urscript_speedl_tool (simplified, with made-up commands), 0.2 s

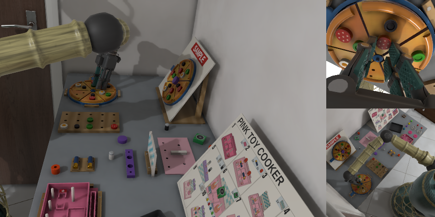R -221 640 1275, -24 95 -19, 62 0 -79, 25. Camera 683, 6 50 86, 99 -11 0

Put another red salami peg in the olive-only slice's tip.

speedl(in_tool([0.000, 0.001, 0.000, 0.00, 0.00, 0.00]), a=5)
rq_move(165)
